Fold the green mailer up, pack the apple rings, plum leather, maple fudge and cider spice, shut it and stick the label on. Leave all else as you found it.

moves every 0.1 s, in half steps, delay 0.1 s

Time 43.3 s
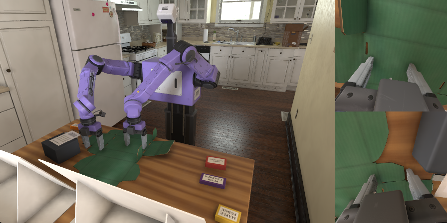C525 R410643469506600498405506532070e399559548 L459645474500600499405500532080e519537501

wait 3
R498504494
R495504493
R495504493
hold
hold
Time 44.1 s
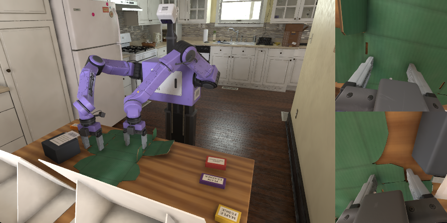C525 R410643468505600498405506532070e399560547 L459645474500600499405500532080e519537501

R497504499
R497506499
R497510499
R500514496
R506514493
R510508493
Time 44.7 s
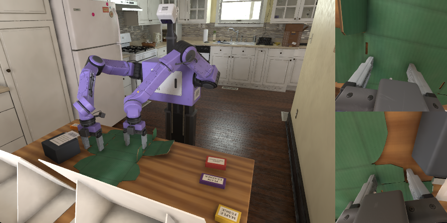C525 R410644468506600498405506532070e399560547 L459645474500600499405500532080e519537501

R510504493
R507500495
R502494495
R502488495
R502482495
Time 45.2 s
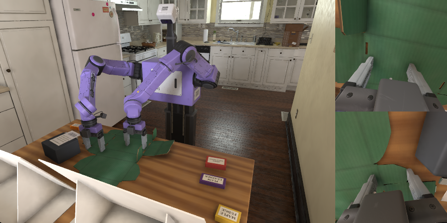C525 R411644468505600498405505532071e400559547 L459645474500600499405500532080e519537501

R504478494
R508474492
R512474493
R516472491
R514474492
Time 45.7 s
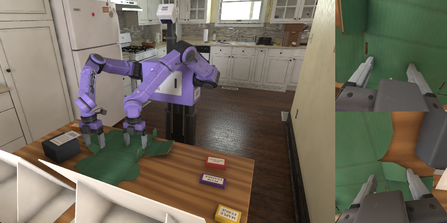C525 R413638467505600498405505532071e401556547 L459645474500600499405500532080e519537501

R497490497
R477510503
R471534504
R479548502e487526501
R493546499
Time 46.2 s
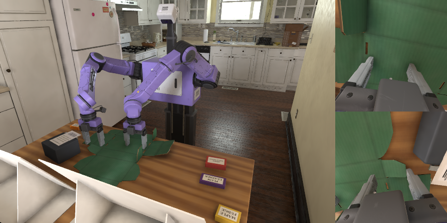C525 R411639468505600498405506532070e399558547 L459645474500600499405500532080e519537501

R500532496
R502518495
hold
hold
hold
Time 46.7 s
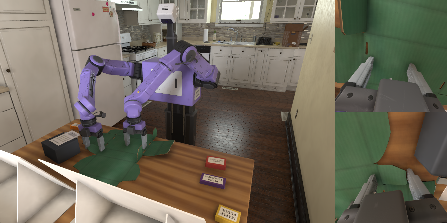C525 R411644468506600498405506532070e399560547 L459645474500600499405500532080e519537501

R502494495
R506486493
R512476493
R514470492
R519468490
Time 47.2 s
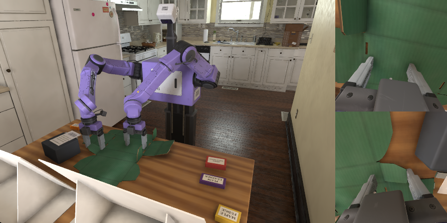C525 R413640467505600498405506532071e400557547 L459645474500600499405500532080e519537501

R529468486
R542472482
R553476477498500496500
R559486475497498493500e517500484
R557498476498500490482e513510486
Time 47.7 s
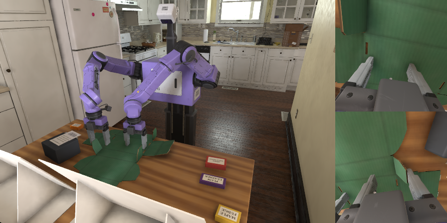C525 R422633464507600497405507531070e404554544 L459645474500600499405500532080e519537501

R548522480498500490500
R541542483498500490472
R529554486497500493500
R519552490498500496496
R508540494499500498500
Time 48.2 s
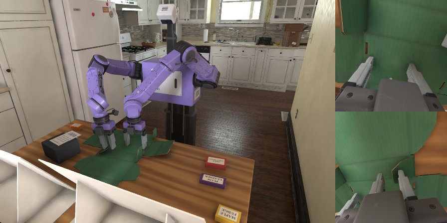C525 R431640461513599495406513531030e407559541 L459645474500600499405500532080e519537501

hold
R496490502
R497468508
R498450525
R499450544e470458543
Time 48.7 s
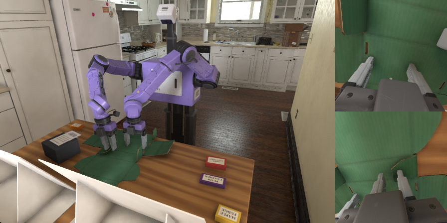C525 R432637463513599495406514531030e406556543 L459645474500600499405500532080e519537501

R481468569e453462563
R458486585502500499513e441472577
R432504590503500501500e439482582
R413510582504500505526e447490579
R402516572505500507500e454500572
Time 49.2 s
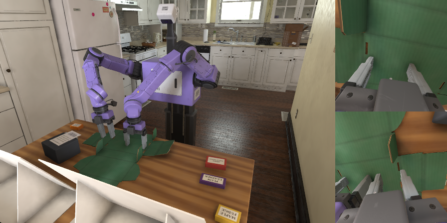C525 R422633481512599495406513531058e394550559 L459645474500600499405500532080e519537501

R397522563506500508513e460508565
R402534555506500508500e464516554
R413546546503500507500
R443548530
R472540512
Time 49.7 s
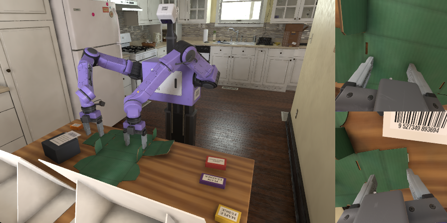C525 R402641494506600497405507531071e386553571 L459645474500600499405500532080e519537501

R491524499
hold
hold
hold
R500510496
R502514495
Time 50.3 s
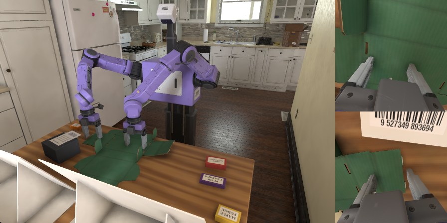C525 R401643494506600497405507531071e385554571 L459645474500600499405500532080e519537501

R508514494
R512508493
R514504492
R509502492502500499500
R504496494
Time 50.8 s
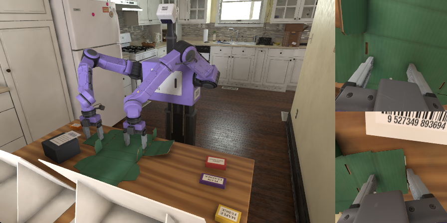C525 R403645494505600498405506531071e386554569 L459645474500600499405500532080e519537501

R502488495
R504480494
R506478493
R509474492
R512472493
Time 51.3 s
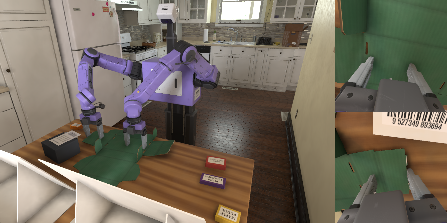C525 R403641494505600498405505532071e387551569 L459645474500600499405500532080e519537501

R518470490e502492506
R519474490
R518478490
hold
R493504499
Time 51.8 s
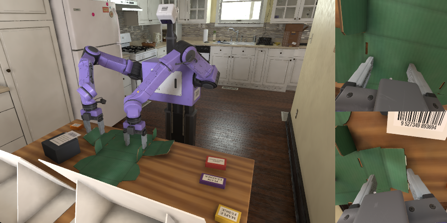C525 R406634493505600498405505532071e388549570 L459645474500600499405500532080e519537501

R472522505
R466538506498500496500
R474550505498500494500
R487546499497500493500
R497538497498500494500
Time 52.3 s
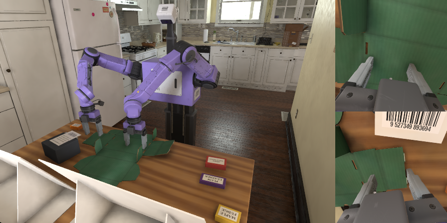C525 R402641494507600497405508531071e386554571 L459645474500600499405500532080e519537501

R506522493498500496500
R510510493
R509490492500500494500
R508476492497500488500e490506517
R509462492495500483500
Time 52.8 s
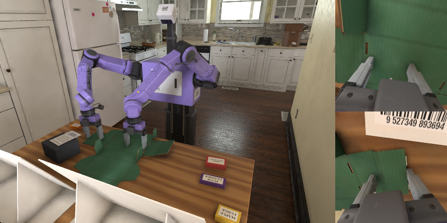C525 R403643494511599496406512531071e385555572 L459645474500600499405500532080e519537501

R514454492493500483500
R519450490493500483500
R523446488495500483500
R529448486496498486500
R532448484498498490500
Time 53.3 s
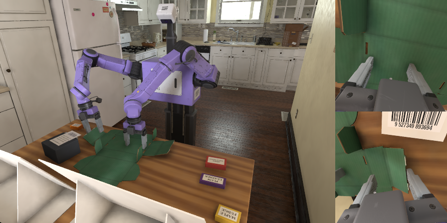C525 R406632493523597492408524531071e384553576 L459645474500600499405500532080e519537501

R539454484
R539460484500500500500e511482491
R535470485502500506500
R521480489503500507500
R488492498504500509500
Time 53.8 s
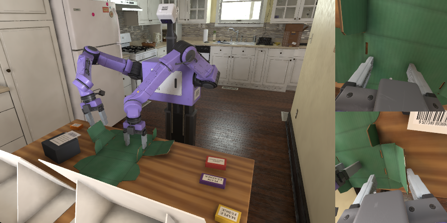C525 R414622490523597492408524530071e387549574 L459645474500600499405500532080e519537501

R461502515504500509500
R473512548505500511500
R508524581505500513500e486496558
R547542591507500517500e492490549
R564558579507500517500e500490522
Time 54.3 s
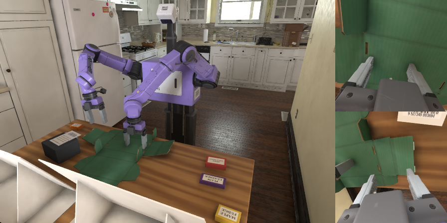C525 R413624500514599495406515531071e385547582 L459645474500600499405500532080e519537501

R559584551505500513500e506496484
R543598525503500507500e504510464
R525586507e501518462
R511558500e500516474
R504528498e499510487
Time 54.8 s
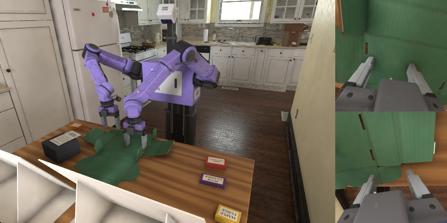C525 R423641510506600497405506532071e386548577 L459645474500600499405500532080e519537501

Re500504496
hold
hold
hold
R498508494
R500514494
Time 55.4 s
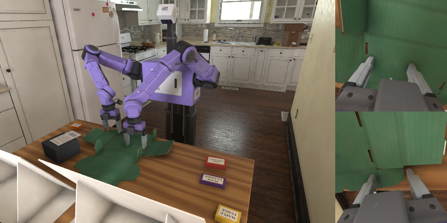C525 R424644510506600497405507532071e386549576 L459645474500600499405500532080e519537501

R506514493
R509508492
R510506493
R508502492
R504496494499500498500
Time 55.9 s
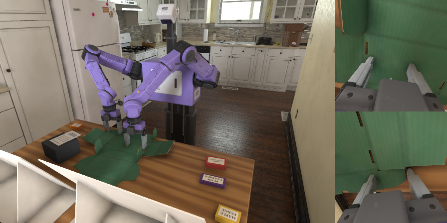C525 R425645509505600498405505531071e387548574 L459645474500600499405500532080e519537501

R502488495
R502480495
R504478494
R508476492
R511474491e502494504
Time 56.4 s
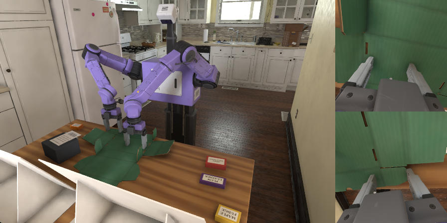C525 R426641509505600497405506531071e388546575 L459645474500600499405500532080e519537501

R516472491
R516474491
R498490496
R479510502
R472532505
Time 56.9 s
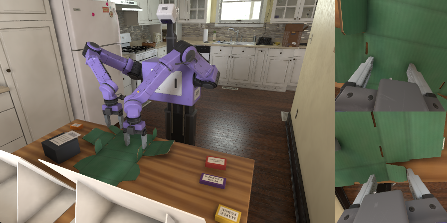C525 R427636509505600497405506531071e388545576 L459645474500600499405500532080e519537501

R479546502
R493544499
R500532496
R502518495
Re497508497
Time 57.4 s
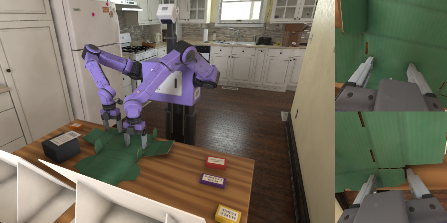C525 R425644509506600497405506531071e387548575 L459645474500600499405500532080e519537501

hold
hold
hold
R502494495
R507484495
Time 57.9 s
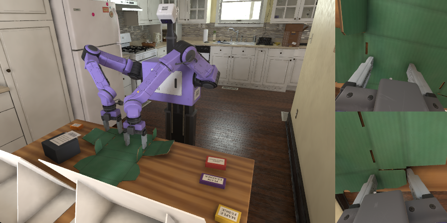C525 R425644509506600497405506531071e386549575 L459645474500600499405500532080e519537501

R510474493
R512470493
R519468490
R529468486
R542470482
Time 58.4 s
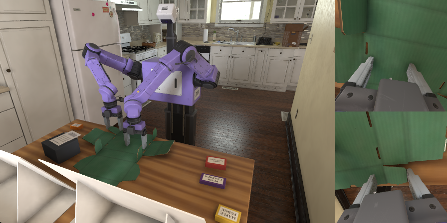C525 R428638509505600497405506532071e389544575 L459645474500600499405500532080e519537501

R555476477500498496500e519486473
R559486475499498492500e517496469
R557500476498500490481e512504471
R550520479497500488500
R542538482497500488482
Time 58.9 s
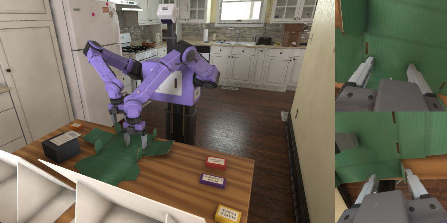C525 R440634504509600496405509531052e393543568 L459645474500600499405500532080e519537501

R529552486
R518552490498500496496
R508540494
R500518496
R495490493
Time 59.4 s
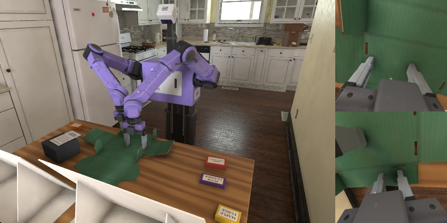C525 R446642503513599495406514531030e394546562 L459645474500600499405500532080e519537501

R491468489e495496513
R482450473
R471446462500496500512
R459450470501472508500
R451454486503446516510 L500522500
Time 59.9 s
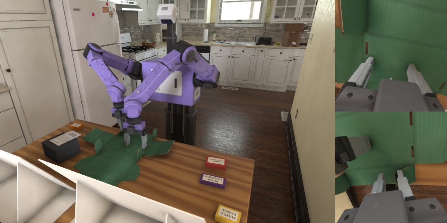C525 R442634498513599495405514529042e393544565 L459645474500600499405500532080e519537501

R451460503502426521500e493500514 L500508500
R455468512503420518505e485508517 L496494502
R466480517506418508500e479520518 L480488509501500497500
R480488519506418500504e478526514 L461484516499500498514e483510505
R488494523508418492500e479530511 L448490522e477522501
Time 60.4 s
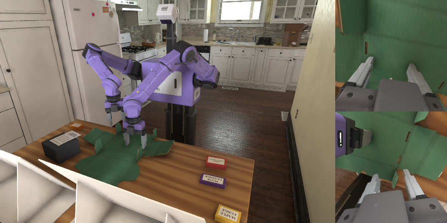C525 R433626500502600502404503472060e390547568 L457643475501600500405501532080e517537502

R490496522509418490504e480530509 L448498520499498498500e478530494
R490502522509418490500e483530505 L464510513499498498500e483530490
R491504519509418490504e486528502 L483518505e492524486
R493506520509418490500e488528498 L496522500e498518486
R493514520509422492497e491528493 L500522500e500518485
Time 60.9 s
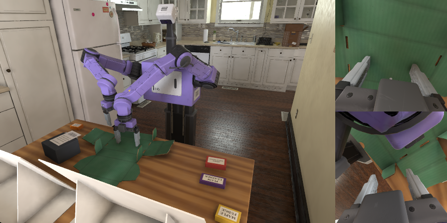C525 R430626505506599511442512420068e386553570 L449644478502600499405502531094e515543499

R495548519511446491500e494536485 L502526499
R494580516514474492500e494542481 L502530499
R494582511513494495500e498536479 L502532499
R495556504e500524485
R497528499504500498500e500512494
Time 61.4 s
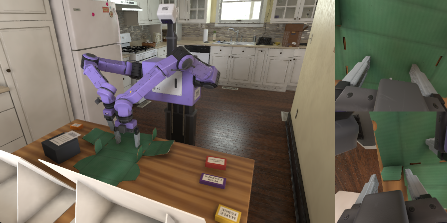C525 R429637509507597522470523407065e385561566 L449645478500600499405500531094e515544498

Re499506498
hold
hold
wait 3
R495502493
hold
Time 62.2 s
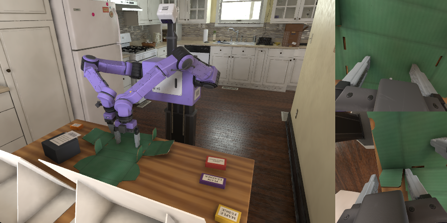C525 R430639509508597522470524408065e385562566 L449645478500600499405500531094e515544498

hold
hold
R495506493500500500494
R497508493
R495506489502500499500
R495500487506502498500
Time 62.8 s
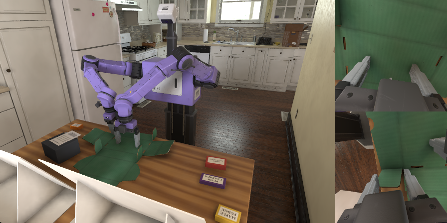C525 R429640509507597522470523408059e385562565 L449645478500600499405500531094e515544498

R492496486517502495500
R491494484528500490500
R492496482537500489500
R491496480539500485500
R492496477538500486500
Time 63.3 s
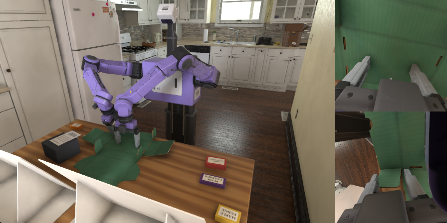C525 R429638507513591540471542414060e391562556 L449645478500600499405500531094e515544498

R489496474532500489500
R488498472525500492500
R488500471517500495500
R487498464504500498500e517510480
R484496457489502505504e505502496
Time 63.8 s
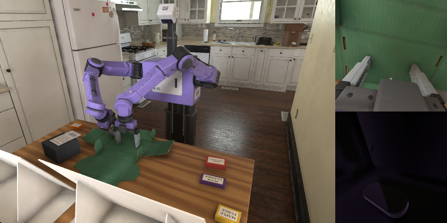C525 R428636504519579559476562425060e398564546 L449645478500600499405500531094e515544498

R481498450473502509500e491496510
R478500444462502514500e484490520
R477504445459500515500e479492526
R477510445457500516500
R478516453456500514500
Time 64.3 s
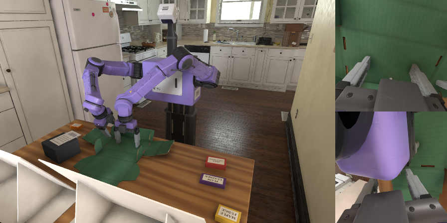C525 R425633494513591540472542414065e396562550 L449645478500600499405500531094e515544498

R483518459456502514500
R487520469463500511500
R489514479472500510504
R492484486473500509500
R492454486472500510500e480478541
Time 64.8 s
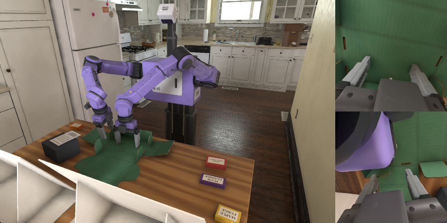C525 R422633487505599514469515406069e391560556 L449645478500600499405500531094e515544498

R482446458466500512500
R473466427464500513500
R465498402464500513500
R465522397465500510496
R471554417473500507500e503538477
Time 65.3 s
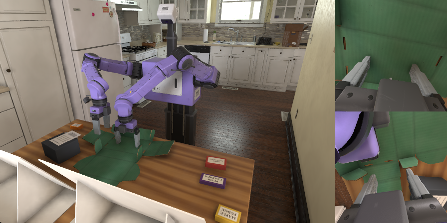C525 R418626475495599488469487406068e391559557 L449645478500600499405500531094e515544498

R478580444483500505500e501546478
R487578469491500504500e500538485
R492556482e501524491
R494530492
hold
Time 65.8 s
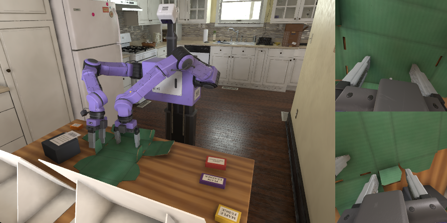C525 R415638465492597477470475408064e391566554 L449645478500600499405500531094e515544498

hold
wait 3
R498506494
R496508495
hold
hold
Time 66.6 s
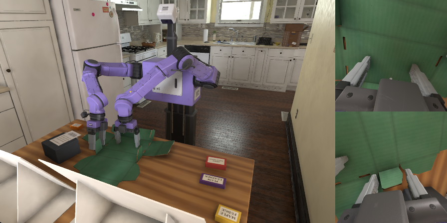C525 R415639465492597477470475408064e391566554 L449645478500600499405500531094e515544498

hold
R498506496499500498495
R499508498
R499506503498500501500
R500504504496500502500
R499498507484500504500
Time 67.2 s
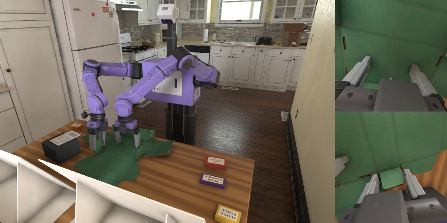C525 R415640466492597475470474408060e390566555 L449645478500600499405500531094e515544498

R499498507475500508500
R500496511466500512500
R503496512462500514500e474500546
R505498513463500511500
R506498515469498509500
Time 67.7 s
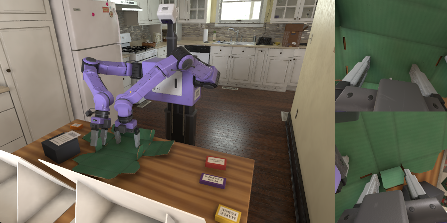C525 R415638468484587453473451418060e385565564 L449645478500600500405500531094e515544498

R505500517476498506500
R506502519484498504500
R506500526504500498500
R509498531525500492500
R511498537548500484500e509474492
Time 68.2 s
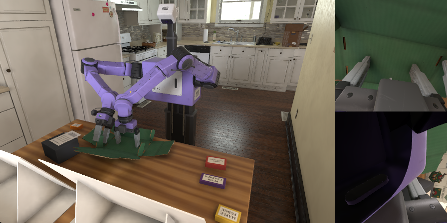C525 R417635472481579442475439425061e383564569 L449645478500600500405500531094e515544498

R513498540560500479503
R513498540569500477500
R512496538570500477500
R511498532568498476500e532490447
R510498528564498477500e533500445
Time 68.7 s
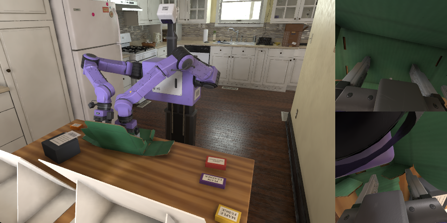C525 R420632481493598483468482407065e388558562 L449645478500600499405500531094e515544498

R508498525559498479500
R508498525551500483506
R511500532534500488500
R513504540517500493528
R511510537506498498500
